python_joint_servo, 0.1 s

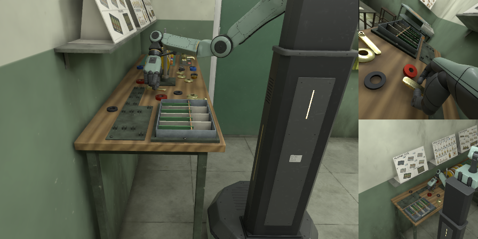R joints -68 39 59 39 -104 -95, 183 587 23, -3 1 -100, -99 16 4, 7, tips 22 36 129, 24 71 132, 8 54 79, -14 51 70. Torso joints 672. Base. Camera -985 474 407, 90 -1 -43, 0 -100 2
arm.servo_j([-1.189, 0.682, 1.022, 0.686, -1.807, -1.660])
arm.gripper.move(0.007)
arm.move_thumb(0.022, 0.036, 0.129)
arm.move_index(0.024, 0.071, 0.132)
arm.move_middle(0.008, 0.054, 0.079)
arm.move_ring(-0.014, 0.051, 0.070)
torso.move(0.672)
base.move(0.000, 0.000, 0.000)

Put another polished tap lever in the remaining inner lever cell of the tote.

arm.servo_j([-1.253, 0.626, 1.167, 0.712, -1.869, -1.565])
arm.gripper.move(0.000)
arm.move_thumb(0.023, 0.050, 0.123)
arm.move_index(0.027, 0.058, 0.125)
arm.move_middle(0.008, 0.054, 0.077)
